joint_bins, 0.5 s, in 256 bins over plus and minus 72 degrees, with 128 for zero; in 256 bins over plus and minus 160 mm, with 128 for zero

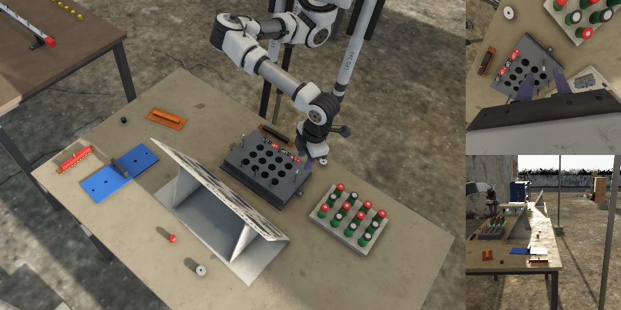R joints 38 107 -89 110 -73 86 -59, 678 145 967, -1 -1 -100, 76 65 -1, 38. Torso joints 623. Base. Camera 1340 180 1839, -54 -22 -81, -42 91 3

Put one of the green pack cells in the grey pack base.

98 120 115 96 121 124 140 89 128 128 128 128
